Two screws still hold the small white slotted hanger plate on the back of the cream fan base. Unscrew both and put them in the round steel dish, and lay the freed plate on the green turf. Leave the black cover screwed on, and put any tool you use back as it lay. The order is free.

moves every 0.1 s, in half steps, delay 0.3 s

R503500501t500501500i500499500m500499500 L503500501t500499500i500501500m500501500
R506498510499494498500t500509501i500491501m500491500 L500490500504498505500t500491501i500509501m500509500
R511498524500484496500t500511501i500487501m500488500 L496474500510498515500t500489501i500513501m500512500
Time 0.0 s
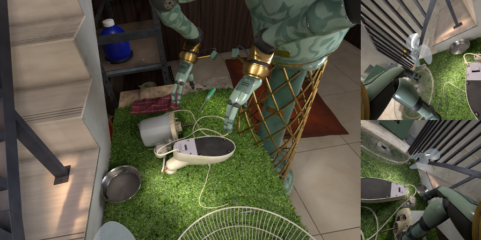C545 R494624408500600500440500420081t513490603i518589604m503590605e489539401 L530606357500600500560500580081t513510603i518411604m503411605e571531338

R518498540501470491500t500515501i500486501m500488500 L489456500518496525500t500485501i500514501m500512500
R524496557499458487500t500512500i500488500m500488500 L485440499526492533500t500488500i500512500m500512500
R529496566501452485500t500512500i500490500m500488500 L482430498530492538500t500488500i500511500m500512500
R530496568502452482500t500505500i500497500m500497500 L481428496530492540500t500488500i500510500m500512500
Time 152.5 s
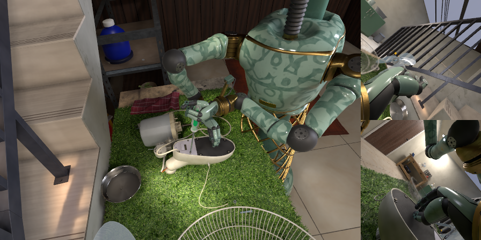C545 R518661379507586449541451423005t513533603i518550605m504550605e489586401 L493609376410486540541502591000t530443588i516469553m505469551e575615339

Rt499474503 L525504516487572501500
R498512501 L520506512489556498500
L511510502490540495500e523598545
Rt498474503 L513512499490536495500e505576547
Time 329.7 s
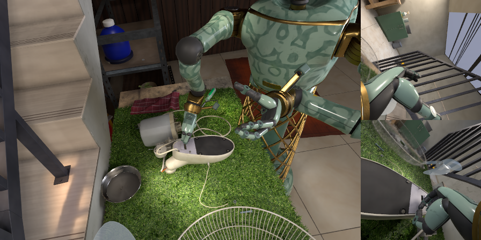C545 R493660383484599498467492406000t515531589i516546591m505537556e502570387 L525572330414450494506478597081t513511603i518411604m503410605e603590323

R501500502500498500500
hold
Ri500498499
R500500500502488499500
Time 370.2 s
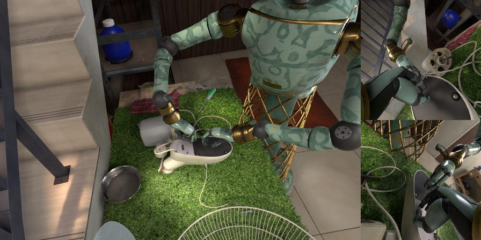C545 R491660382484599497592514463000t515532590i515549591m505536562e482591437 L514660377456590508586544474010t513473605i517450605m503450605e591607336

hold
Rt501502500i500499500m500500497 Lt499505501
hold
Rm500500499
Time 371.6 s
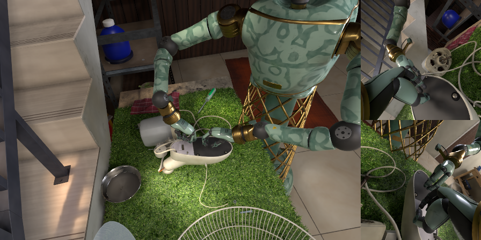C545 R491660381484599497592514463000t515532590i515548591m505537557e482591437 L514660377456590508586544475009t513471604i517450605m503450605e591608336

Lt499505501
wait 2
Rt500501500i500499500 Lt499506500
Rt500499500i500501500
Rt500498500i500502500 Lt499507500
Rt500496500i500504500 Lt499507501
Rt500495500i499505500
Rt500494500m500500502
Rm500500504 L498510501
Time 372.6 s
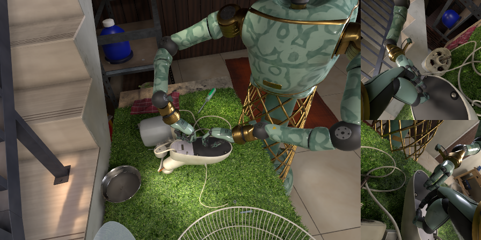C545 R491660381484599497592514463000t514530591i515550592m505537557e482591437 L514660377456589507586544475009t512471604i517450605m503450605e591608336

Rm500500504
Ri500501500m500500503 Lt500507502
R500502500m500500502
hold
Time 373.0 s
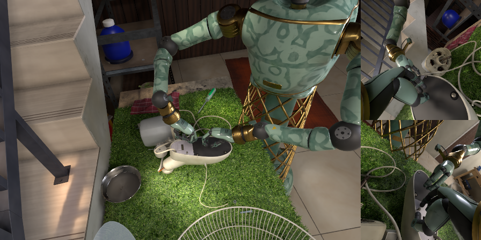C545 R491660382484599497592514463008t514525591i515554592m505536560e482591437 L514660377456589507586544475008t512471603i517450605m503450605e591608337

R501500502
R501494502 Lt500507503
R501486502
R499476503
R493468505
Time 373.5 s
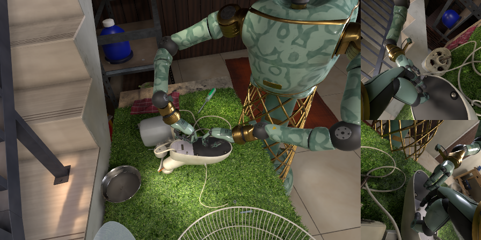C545 R491659382484599497592514463009t514524591i515555592m505536562e482591437 L514660377456589507586544475008t512470604i517450605m503450605e591608337

R479466512 L496510500
R464468518 Lt500509501
R473480514
L498510501t500509501
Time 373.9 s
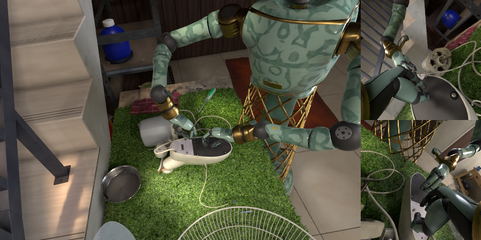C545 R489653383484599497592514463009t514524591i515555592m505536562e481588440 L514660377456589508586544475008t513470605i517450605m503450605e591608336

R498500501
hold
hold
Rt500498503i500503504m500500503
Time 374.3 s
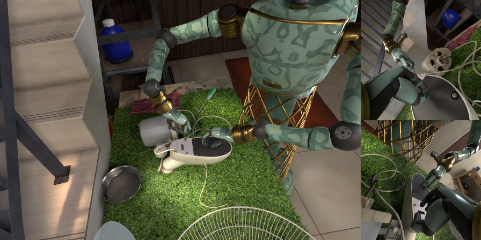C545 R486650385484599497592514463009t514524591i515555592m505536562e481586441 L514660377456589507586544475009t513471604i517450605m503450605e591608336

Rt500490510i498513511m499503516
Rt499477513i500525513m499520535
Rt501470510i503527509m500540539 Lt499509502
Rt500474504i504520502m500550527
Rt499485500i505510499m501534510
Rt498494499i504504499m501520501
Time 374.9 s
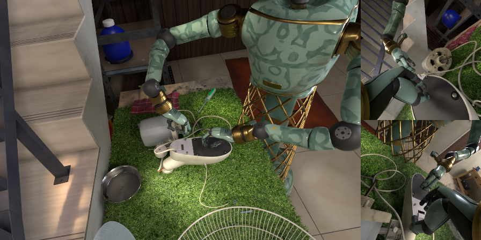C545 R486650385484599497592514463036t514510602i513573605m504543587e481586441 L514660377456589507586544475009t513471604i517450605m503450605e591608336

hold
hold
Rt500503501i500497501m500496500
Rt500511501i500488501m500488500
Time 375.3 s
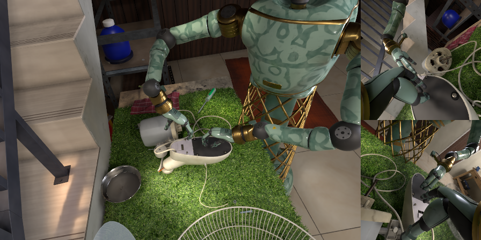C545 R486650385484599497592514463081t513490603i519588605m505586605e481586441 L514660377456589507586544475009t513471604i517450605m503450605e591608336

hold
Rt500513500i500489500m500488500
Rt500510500i500491500m500488500
Rt500511500i500489500m500488500
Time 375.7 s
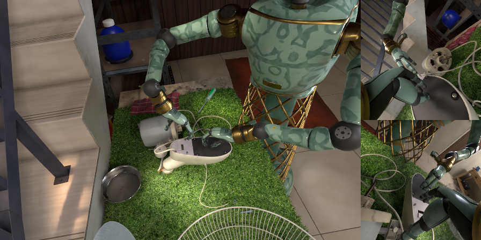C545 R486650385484599497592514463068t513498605i520579606m505579605e481586441 L514660377456589507586544475009t513471604i517450605m503450605e591608336

Rt500513500i500490500m500488500
Rt500512500i500490500m500488500
Rt500511500i500488500m500488500
Rt500510500i500488500m500494500
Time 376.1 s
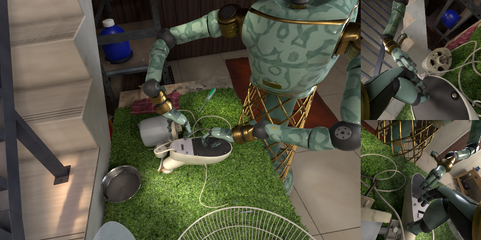C545 R486650385484599497592514463043t513511605i520567606m505566606e481586441 L514660377456589507586544475009t513471604i517450605m503450605e591608336

Rt500508500i500493500m500494500
Rt500504500i500495500
Rt500501499i500497499m500498499
Rt500505499i500496499m500496499
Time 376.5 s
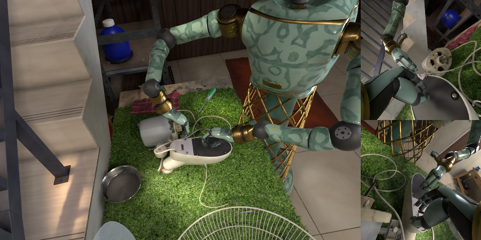C545 R486650385484599497592514463020t513523605i520555606m505555606e481586441 L514660377456589507586544475009t513471604i517450605m503450605e591608336

Rt500502500i500500499m500499500
Ri500501500
Rm500501500
Rm500501500
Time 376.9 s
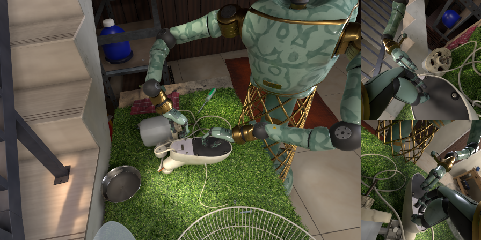C545 R486650385484599497592514463012t513527604i520551605m505551605e481586441 L514660377456589507586544475009t513471604i517450605m503450605e591608336

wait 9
R506502498
R513504495
R516506496
R516508496
R518508495
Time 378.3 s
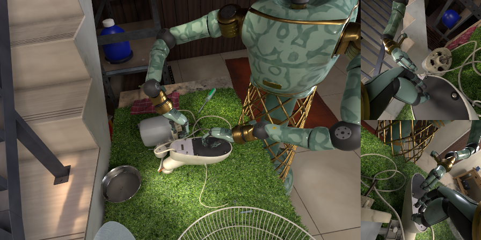C545 R486650384484599497592514463014t513526605i520553605m505552605e481586441 L514660377456589507586544475009t513471604i517450605m503450605e591608336

R518506495
R516504496
R515506494
R509504496
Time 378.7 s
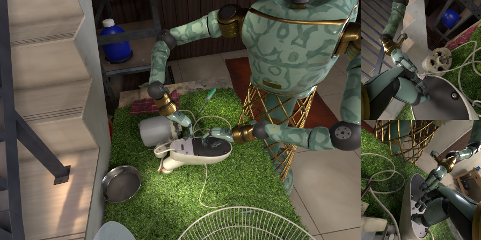C545 R490652383484599498592514463014t513526605i520553605m505552605e481587440 L514660377456589507586544475009t513471604i517450605m503450605e591608336

hold
hold
R501504502
R499508503
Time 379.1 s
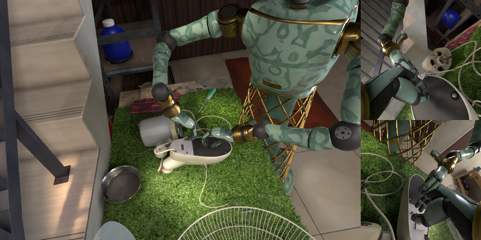C545 R492653382484599497592514463014t513526605i520553605m505552605e481587439 L514660377456589507586544475009t513471604i517450605m503450605e591608336

R499512503
R497514503
R497512503e504514499
R501510502e504514499
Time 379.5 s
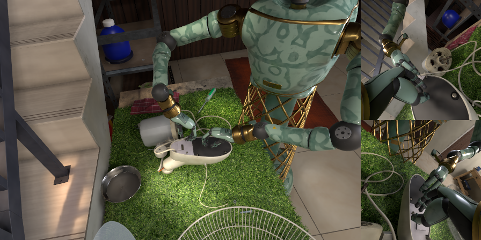C545 R492654382484599497592514463014t513526605i520553605m505552605e481588439 L514660377456589507586544475009t513471604i517450605m503450605e591608336

R500510500e500506496
R498508501501500502500
hold
hold
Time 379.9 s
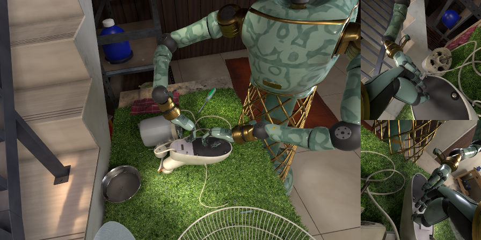C545 R492657383484599498592514463014t513526605i520553605m505552605e482590439 L514660377456589507586545475009t513471604i517450605m503450605e591608336

Rt500505500i500497500m500496500
R502500499t500506500i500496500m500495500
Ri500496500m500495500
Rt499500499i500495500m500495500
Rt499500499i500495500m500495500
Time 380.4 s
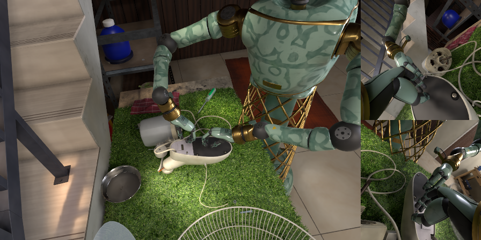C545 R492657383483599498592515463010t513528605i520551605m505550605e482590439 L514660377456589507586545475009t513471604i517450605m503450605e591608336

Rt499506498i500499499m500499499
R500502500t500513496i499497498m500497497 Lt500509501
Rt500520494i499495497m499495496
Rt500520493i499493497m499494496
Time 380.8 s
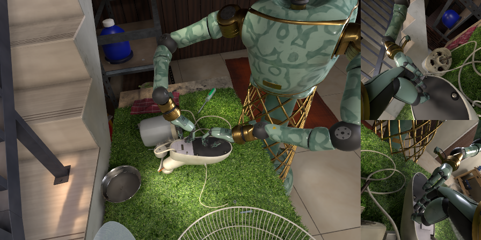C545 R492657383484599498592514463007t514527605i520548606m505546606e482590439 L514660377456589507586545475009t513471604i517450605m503450605e591608336

Rm500494497
Rm500497499 Lt500508502
L500508500
hold
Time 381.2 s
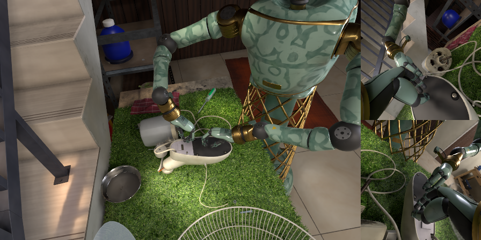C545 R491657383484599498592514462000t517532604i520549605m505541602e482590439 L514660377456589507586544475010t513472604i517450605m503450605e591608336

L500510500
Lt500507502
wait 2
Rt497514495i499494498m500502501
Rt496506497i499498499m501506502
Rt496497500i500502500m501511503
Rt495493500i500504500m501512503 Lt500507503
Rt494492501m501513505
Rt495494500m500510503
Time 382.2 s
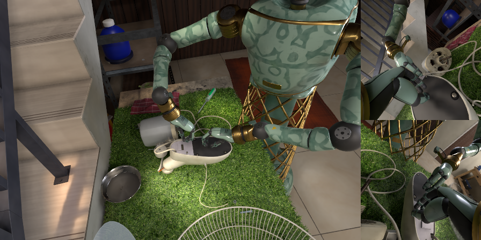C545 R491657383483599498591515462000t517533604i520548605m505541601e482590439 L514660377456589507586544475009t513471604i517450605m503450605e591608336

Rt496496500m500503501
Rm500499500
R500500500t498499500 Lt500509501
R500498500t498500500
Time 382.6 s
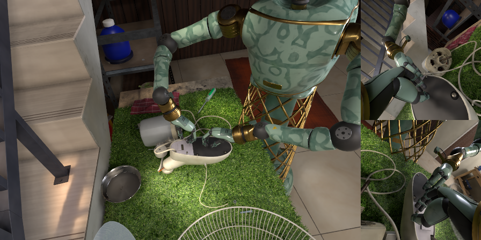C545 R492657383483599498592515463016t512525604i520552605m505555606e482590439 L514660377456589507586545475008t513470605i517450605m503450605e591608336

Rt499501500 L498510501t500509501
R500498500t499502500 L498508501t500509501
Rt500503500 Lt500509501
L498510501
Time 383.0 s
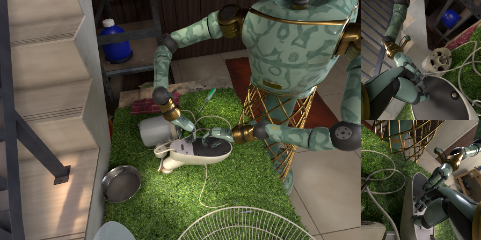C545 R492657383484599498592515463017t511523605i520552605m506552606e482590439 L514660377456589507586544475008t513470605i517450605m503450605e591608336

R501500502t501502500
Rt501501500
Rt501506500i500496501m500494500
R501502502
Rt501506500i500495500m500494500 L500510500
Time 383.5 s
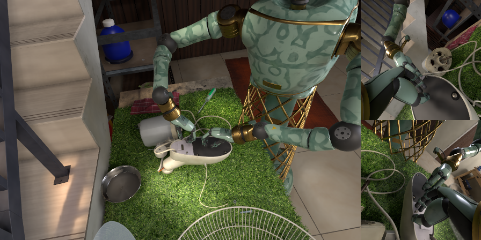C545 R492656383484599498592514463014t512526605i520552605m506552606e482590439 L514660377456589507586544475009t513471604i517450605m503450605e591608336

Rt500506499i500493499m500494499 Lt499508502
Rt500506499i500493499m500499499
Rt500504500i500495500m500498499
Rt501504498i499499499m499497498 L498510501
